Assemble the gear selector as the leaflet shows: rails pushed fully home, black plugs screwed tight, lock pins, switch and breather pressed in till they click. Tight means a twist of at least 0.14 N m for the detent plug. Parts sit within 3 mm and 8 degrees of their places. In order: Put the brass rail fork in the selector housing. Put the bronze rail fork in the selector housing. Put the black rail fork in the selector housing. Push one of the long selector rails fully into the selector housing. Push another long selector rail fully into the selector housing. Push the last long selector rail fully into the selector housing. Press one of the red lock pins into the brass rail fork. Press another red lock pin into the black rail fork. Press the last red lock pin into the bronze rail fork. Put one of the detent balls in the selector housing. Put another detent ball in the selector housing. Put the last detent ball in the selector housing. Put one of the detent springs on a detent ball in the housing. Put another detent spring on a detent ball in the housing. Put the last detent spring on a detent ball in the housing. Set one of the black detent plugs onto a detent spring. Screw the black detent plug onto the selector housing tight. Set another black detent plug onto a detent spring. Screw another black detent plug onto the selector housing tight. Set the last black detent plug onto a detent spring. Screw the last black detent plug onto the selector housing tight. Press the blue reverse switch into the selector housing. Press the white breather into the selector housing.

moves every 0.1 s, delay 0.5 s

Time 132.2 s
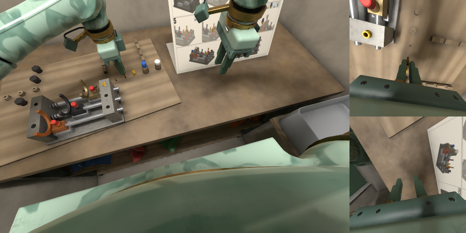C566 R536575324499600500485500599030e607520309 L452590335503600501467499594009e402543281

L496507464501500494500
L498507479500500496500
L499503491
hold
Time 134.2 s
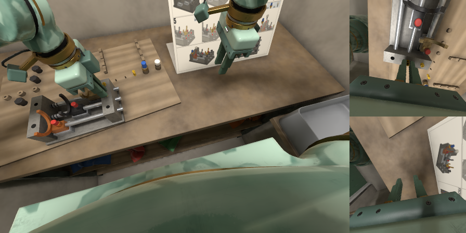C566 R536575324499600500485500599030e607520309 L448581304505600502466500594009e383536264

hold
L501500500501500500515
hold
hold
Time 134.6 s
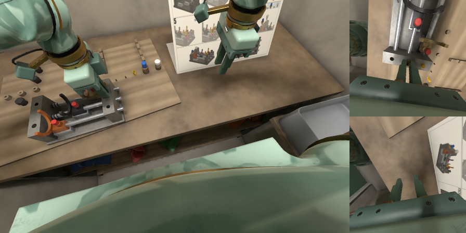C566 R536575324499600500485500599030e607520309 L449583304500600500466500594009e386535268

L500499499
L500498500
L502494505
L505490514
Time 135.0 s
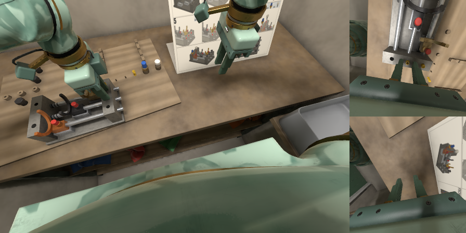C566 R536575324499600500485500599030e607520309 L449583304500600501466499594024e386535268

L510492529
L515497543
L518501551500500500500
L519504552
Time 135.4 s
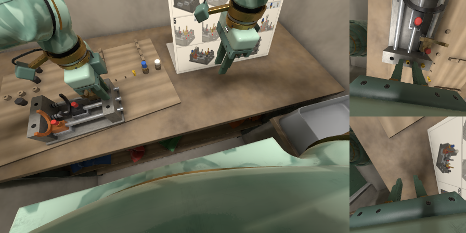C566 R536575324499600500485500599030e607520309 L449582304500600501466499594024e386535269

L517514547
L514523539
L509526525
L504523511e510521503
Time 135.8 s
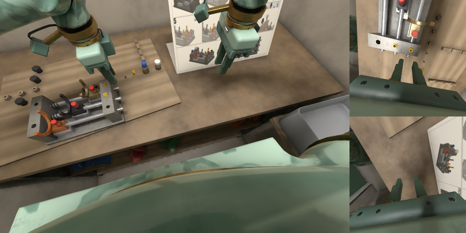C566 R536575324499600500485500599030e607520309 L454580319500600500466500594024e394534276

L501514503
hold
hold
hold
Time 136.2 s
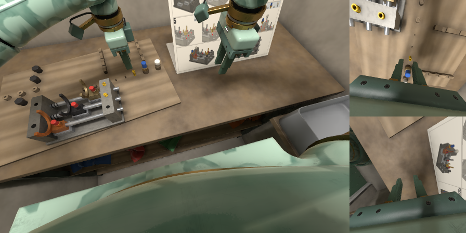C566 R536575324499600500485500599030e607520309 L460587338500600500466500594024e409538286

L500510499
L499519499
L499514500
L500505500
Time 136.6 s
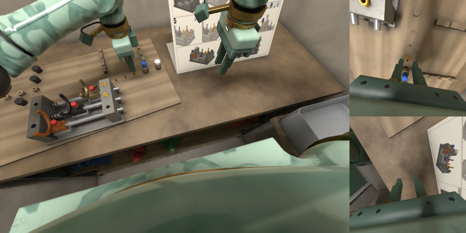C566 R536575324499600500485500599030e607520309 L461592340500600501466499594024e412544287

hold
hold
L500499499500500500476
hold
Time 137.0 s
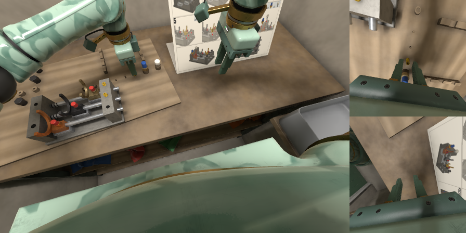C566 R536575324499600500485500599030e607520309 L461597340500600501466499594024e412546286

hold
hold
L500497500
L500488500
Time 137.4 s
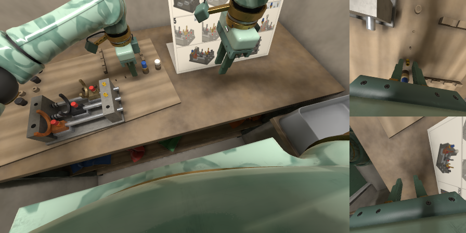C566 R536575324499600500485500599030e607520309 L461597340500600501466499594024e412547286

L500476498500500499500
L499463489501500496500
L496456479502500494500
L492462465502500494500
L490473452502500493500
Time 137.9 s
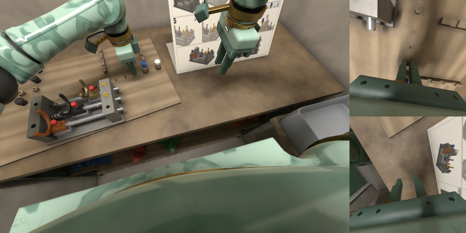C566 R536575324499600500485500599030e607520309 L461597340500600501466499594009e412547286

L489486445501500493500
L488495442501500493500
L488500442501500493500e463510461
L489503445501501493500
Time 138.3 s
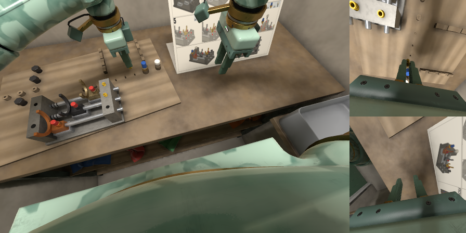C566 R536575324499600500485500599030e607520309 L460582335505600503466499594009e406539284

L491507458500501495500
L494508472500500497500
L498505486
L500502495
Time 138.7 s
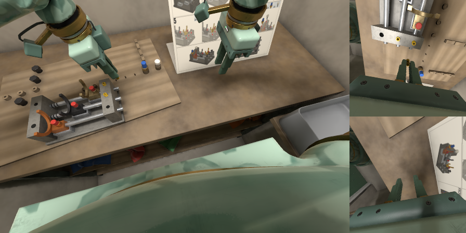C566 R536575324499600500485500599030e607520309 L456575313515599508466498594009e388536271

hold
hold
hold
hold
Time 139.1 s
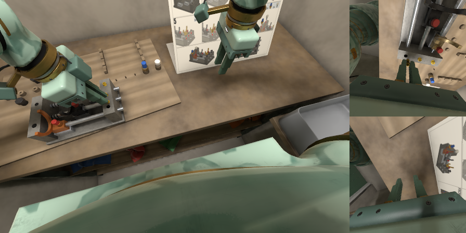C566 R536575324499600500485500599030e607520309 L452578295523597509467499594009e378541257

L499502500500500499500
L499504500
L499504500
L500503499
L499502499
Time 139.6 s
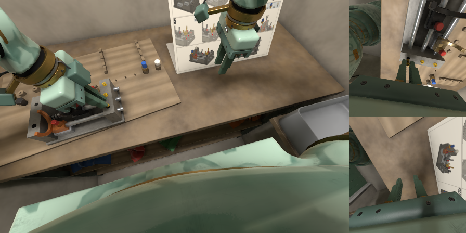C566 R536575324499600500485500599030e607520309 L452578294523597509467499594009e377541256

L498501499499500501500
L499502499497500506500
L501502500495500512500
L503502501495500516500
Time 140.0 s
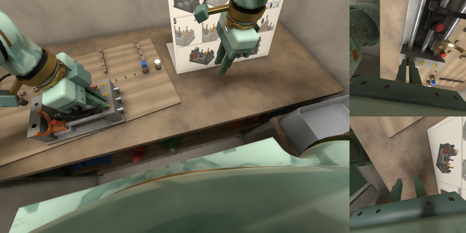C566 R536575324499600500485500599030e607520309 L451580294524597509467499594009e377543255

L503502501495500515500
L502503500498500509500
L501505500
hold
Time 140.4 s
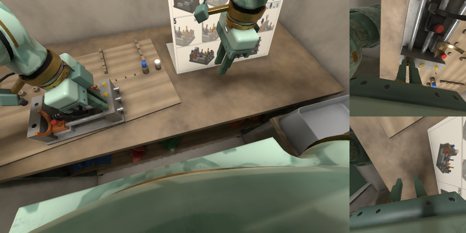C566 R536575324499600500485500599030e607520309 L451581294518598506467500594009e378542256

hold
hold
L501499499500500500533
hold
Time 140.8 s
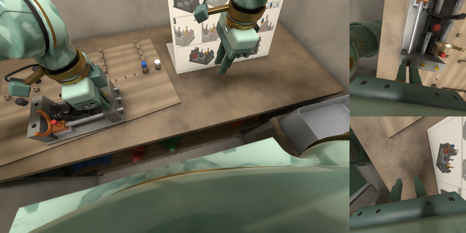C566 R536575324499600500485500599030e607520309 L452582294500600500467500594009e385534267

L500500500
hold
L498498500500499500500
L491492500500496500500
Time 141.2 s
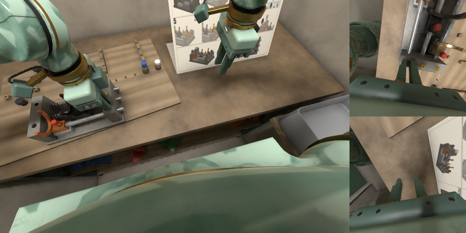C566 R536575324499600500485500599030e607520309 L452583294500600500467500594010e385535267

L479487502500491500500
L461487505500486500500
L446490508500482500500e474498462
L439494509500480500500e476502459
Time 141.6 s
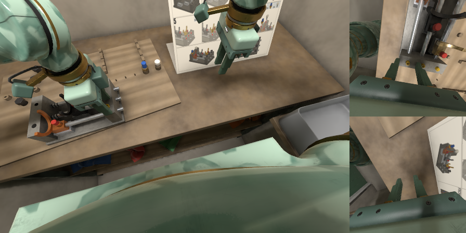C566 R536575324499600500485500599030e607520309 L452583294500600500466500594042e385535267

L437496509500480500500e480502460
L437498509500480500500
L437500509500479501500
L437501509500479501500
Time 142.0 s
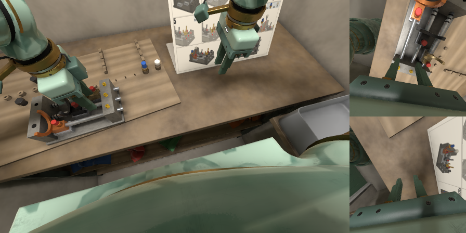C566 R536575324499600500485500599030e607520309 L439578296501600501451500587042e379532260

L438503509500480501500
L438506509500480501500
L438511509500479501500
L442520509500479501500
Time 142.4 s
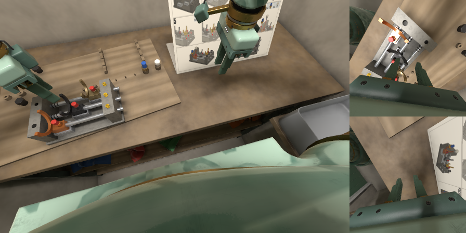C566 R536575324499600500485500599030e607520309 L412577300502600501427501568042e370533243

L449527508500481501500
L466529505500485501500
L483527502500489501500
L494516501501494501500
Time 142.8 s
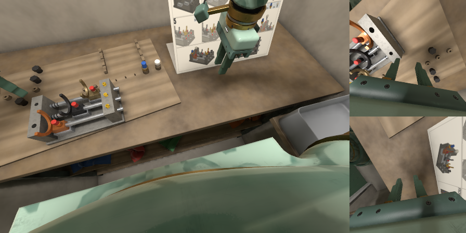C566 R536575324499600500485500599030e607520309 L384579303501600500409501542042e368534234

hold
L501500500
hold
hold
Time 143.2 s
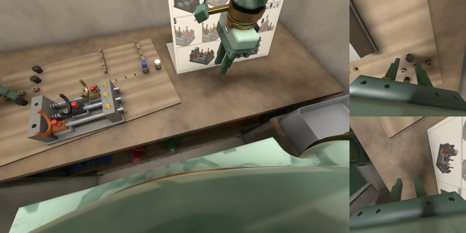C566 R536575324499600500485500599030e607520309 L366590306501600500402501517042e368537234

hold
L501500500
hold
hold
